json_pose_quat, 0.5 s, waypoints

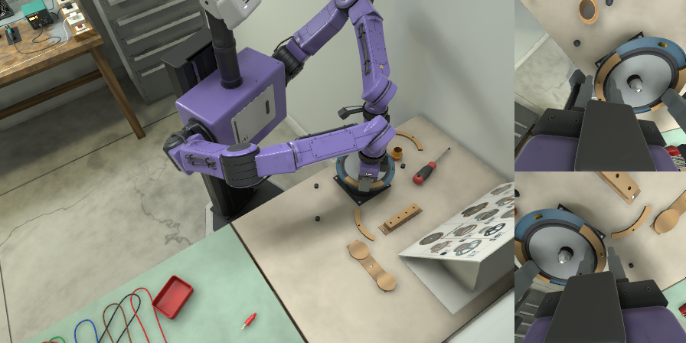R 521 30 110, 0 0 -100, 46 -89 0, 28. L 450 166 110, 0 0 -100, 46 -89 0, 28. Base. Camera 743 -567 1000, -45 39 -80, 75 65 -10
{"right": {"position": [0.521, 0.030, 0.110], "rotation": [0.000, -0.971, -0.237, -0.002], "gripper": 0.028}, "left": {"position": [0.450, 0.166, 0.110], "rotation": [0.002, 0.972, 0.236, -0.001], "gripper": 0.028}, "base": [0.000, 0.000, 0.000]}

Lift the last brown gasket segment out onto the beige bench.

{"right": {"position": [0.520, 0.030, 0.103], "gripper": 0.012}, "left": {"position": [0.450, 0.167, 0.102], "rotation": [0.000, 0.971, 0.239, -0.002], "gripper": 0.012}}
